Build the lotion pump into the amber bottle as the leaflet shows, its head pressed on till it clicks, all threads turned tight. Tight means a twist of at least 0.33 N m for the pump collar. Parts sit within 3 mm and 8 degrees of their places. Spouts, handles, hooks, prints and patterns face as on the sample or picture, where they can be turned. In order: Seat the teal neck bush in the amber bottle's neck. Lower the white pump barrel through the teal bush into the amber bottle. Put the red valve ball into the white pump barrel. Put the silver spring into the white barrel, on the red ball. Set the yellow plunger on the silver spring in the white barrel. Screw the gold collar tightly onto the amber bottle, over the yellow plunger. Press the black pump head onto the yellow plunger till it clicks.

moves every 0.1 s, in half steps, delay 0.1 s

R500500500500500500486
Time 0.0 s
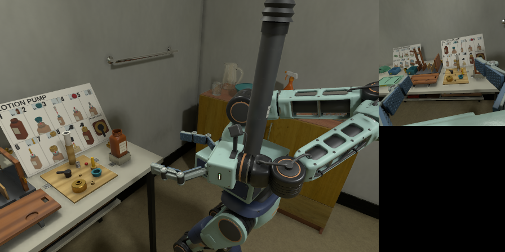C527 R492582374409507541541493591138e626549388

R509494496496502499500e495482503
R522486488490504494473e489448515
R540476477483504490500e485426531
R557468471478506485481
R572462467474506480500
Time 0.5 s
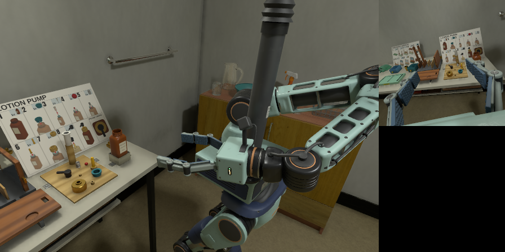C527 R498578370411517542543499590108e625539392

R584460464473504476476
R592456464472500472500
R596454465474496472477e479434578
R596454471478492471500e478446576
R598452473480488472477
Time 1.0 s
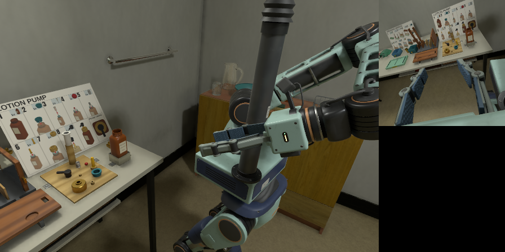C527 R522567360419548534544511589068e619518411

R600446480480486472500
R600444489483484473500
R598442495483482475500
R598440504484480477500e477480578
R597436514484478479500
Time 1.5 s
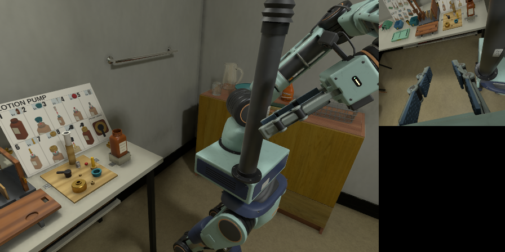C527 R549551356431571511533518593051e611506434

R597434523485478483500
R593432534483476484500
R586432546484478486500e480508584
R579432558482480488500e484516583
R575432567483480490500e480522584
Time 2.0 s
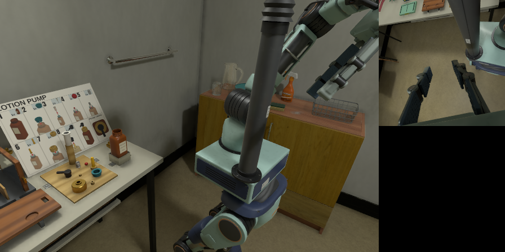C527 R573533365443581485516529594051e605505456

R564434581481480490500e477528587
R550438588477484491500
R535442596475490492500
R523446604475494490500
R505454606472500489500
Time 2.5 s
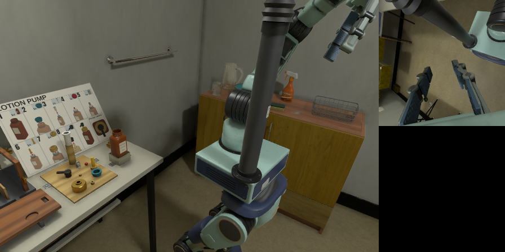C527 R587516388454579460505548588051e598513480

R484462607469506485500
R466472602469512483500
R452484593470518481500
R440494580474524478500
R430504566477530475500
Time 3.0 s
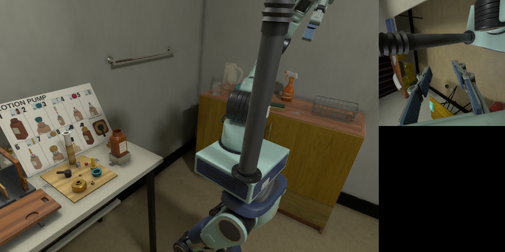C527 R580508415462572441522568569051e590529501

R426512550479534474500
R426518540483536473500
R427524531487538472500
R430528524489542474500
R435530519493544473500
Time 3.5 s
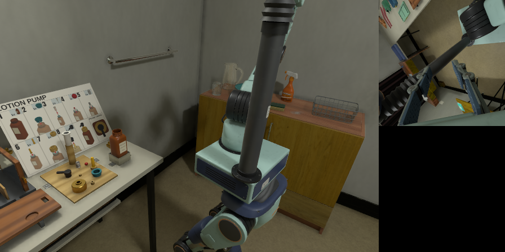C527 R560512427462572441559568545051e591541506

R438532514495544474500
R438532510497544474500
R445530510499542473500
R447530510502544475500
R449532509504544474500
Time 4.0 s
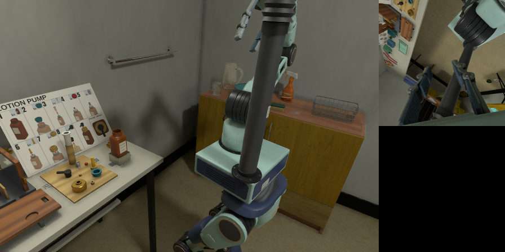C527 R544521431461580455586549513051e600539500

R453530510504544474500
R454528514506542474500
R456528515508542473500
R456528515508542473500
R457528517507542471500
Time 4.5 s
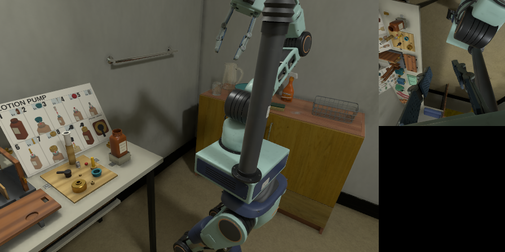C527 R531529434469591474594526478051e606528488

R457526519507540471500
R458526521507540471500
R458526523507538471500
R458528527507538469500e457438455
R456528530507536469500e447438456
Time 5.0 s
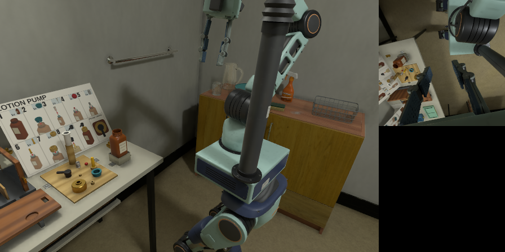C527 R519536440490599488583502445051e601510473

R453532533506536467500e436438452
R451534533506536466500e425438451
R448536538504534466500
R445540541502532467500
R440542538498528469500
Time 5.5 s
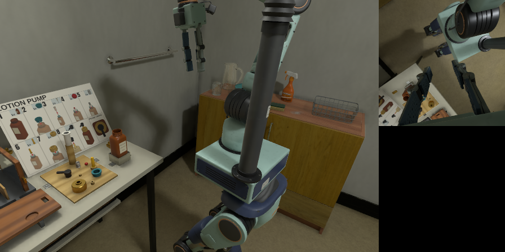C527 R506545450520597490557480420051e582493460

R437540535495526472500
R444530531493520481500
R454520522494514491500
R470510512497508497500
R486502503
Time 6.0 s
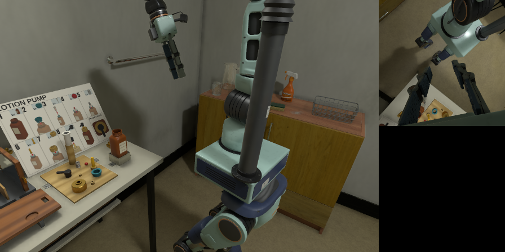C527 R492554458536591479535466413051e549484440

R496500501500500502500
hold
R500500500
hold
R500502500500496500500
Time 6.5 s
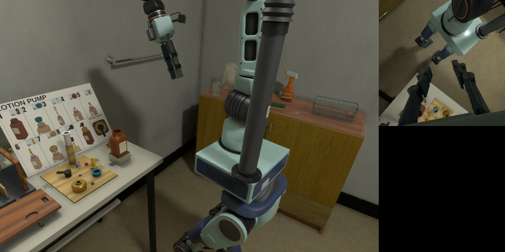C527 R491554458536591479534466412051e546484438

R498508499502492500500
R496514499504488499500
R494518500504482499500
R491522498504478499500
R489528499505472497500
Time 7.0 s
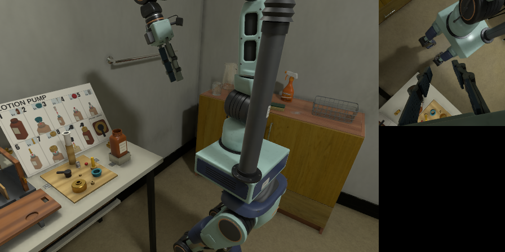C527 R490557458538591485544468416051e545484436

R490532501505468495500
R488538501503464495500e474504488
R486544503502460493500e473504492
R485550506500454492500e465506492
R474550503498448490500e461508492
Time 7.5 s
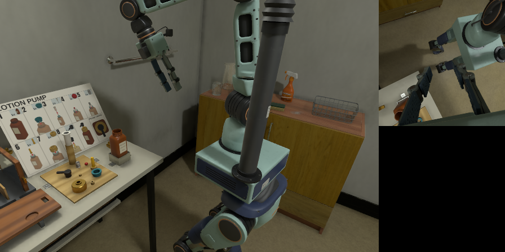C527 R487568458546589502568467435051e537485432

R455544503496444493500e453510494
R433540503495438495500e445514496
R419542500491432496500e442516500
R418548494484432496500e442520507
R415552489480430495500e442522515
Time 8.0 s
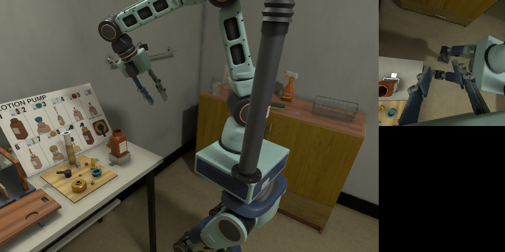C527 R471580459544587523589458485051e523488431

R415554483480430495500e446524522
R415556476476432496500e449524528
R418556470475434498500e453526533
R419554465473434499500e458526538
R425546464471438501500e465526542
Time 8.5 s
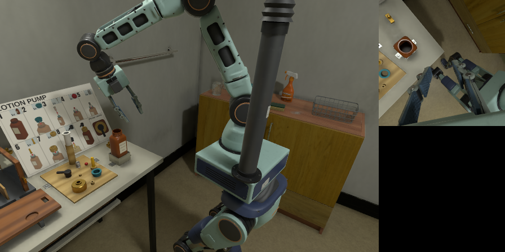C527 R448595453532590529575457550051e507495437

R426540461470442506500e470524545
R430530460471446507500e477524545
R436522461473450509500e480522544
R441514464476456512500e486522543
R446508466476462512500e490520542
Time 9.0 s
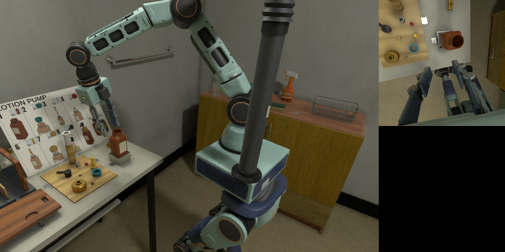C527 R429604442516597516539479590051e498503449

R452502473480468511500e492518539
R457496478483472513500e494514534
R466494482487478512500e499512527
R474494486490484509500e499510521
R481496490493488506500e500508516
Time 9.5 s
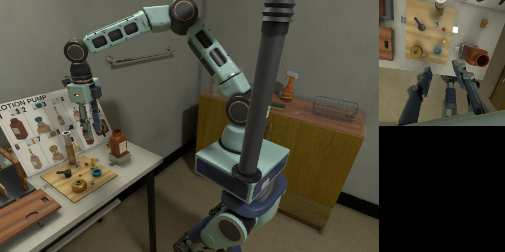C527 R417604435503600503514497599051e496508459

R488496495495494505500
hold
R500500500500500500500
hold
hold
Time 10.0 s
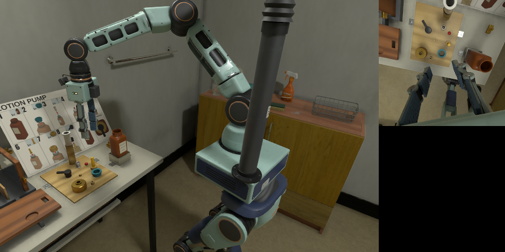C527 R415604434500600500510500599051e496509461

R502522500
R500546500
R500566500
R500578500
R500586500
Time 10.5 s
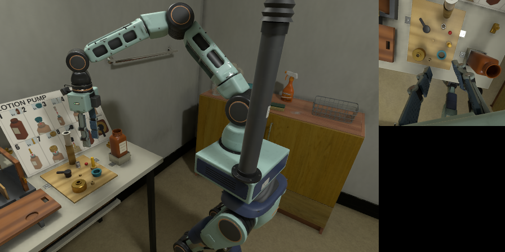C527 R415614434500600500510500599051e493512462

R500588498
R500586498
R500582500500500500500
R500568500
R502552500
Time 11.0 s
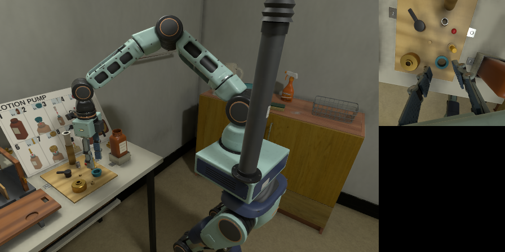C527 R415638434501600500510500599051e485521463

R502528500
R500508500
hold
hold
R498508500498500500500
R498518500
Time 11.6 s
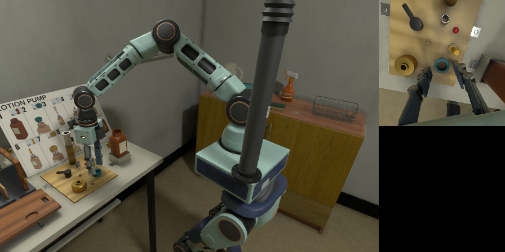C527 R416643434501600500510500599051e482524463

R500520502
R500514500
R500506500
hold
R500500500500500500475
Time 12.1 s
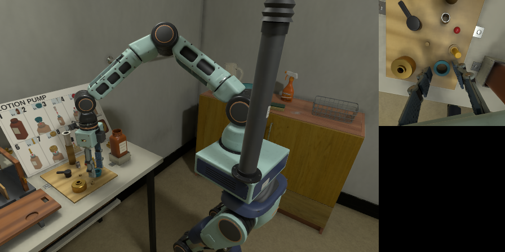C527 R415647434501600499510501599051e481527464

hold
hold
hold
hold
hold
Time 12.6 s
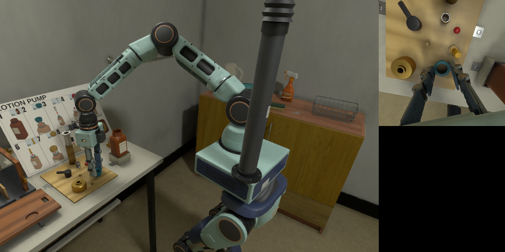C527 R415647434501600499510501599037e481527464

hold
hold
R503476503
R506450509500502500500
R511426520500506500500
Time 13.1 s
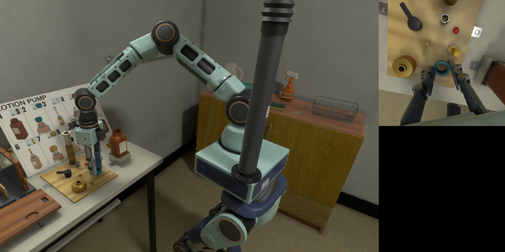C527 R416643435500600499510501599037e482525464

R518412530500508498500
R522406538500508498500
R523404540500508498500
R526408543500508498500
R529414548500508500500
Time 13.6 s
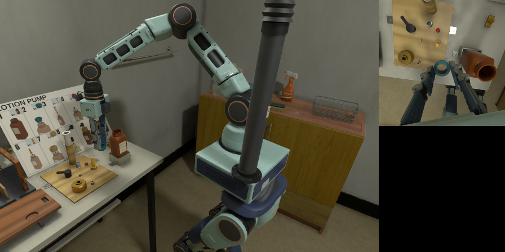C527 R421619444500600499518501598037e495512467

R537432563500508500500
R542452574501508498500
R538484567500506498500
R530508552500504498500
R516512531
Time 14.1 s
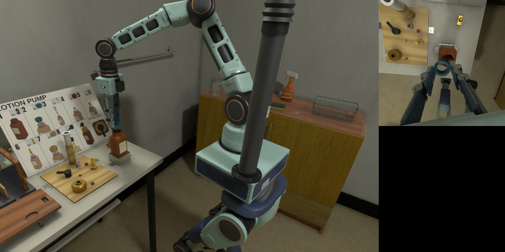C527 R431606461500600499524501597037e511502470

hold
R500500500
hold
R498502500
R492514502502502500500
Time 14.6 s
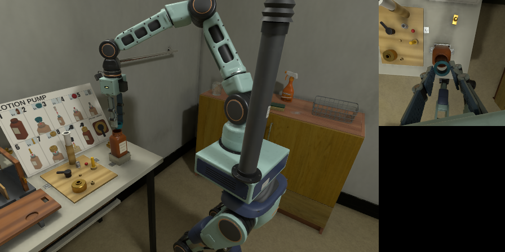C527 R432607463501600499525501597037e512502471

R486526503
R488526501
R496522501
R500518500
R502518500
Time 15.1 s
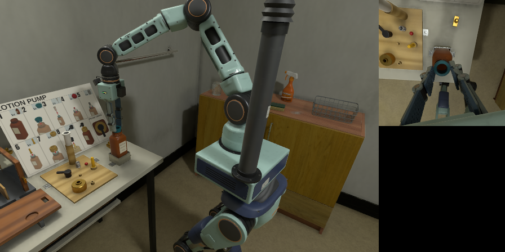C527 R430613464501600500526500597037e509505472

R500520500
R500522500
R502524500
R502526500
R502526500
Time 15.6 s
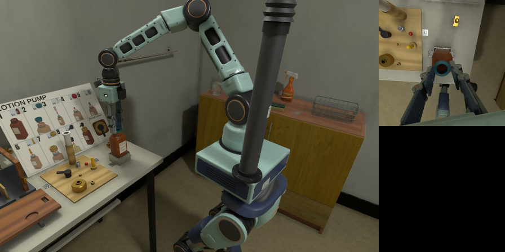C527 R430615464500600500526500597037e508506472

hold
hold
R500512500
R500502500500500500512
R500500500
hold
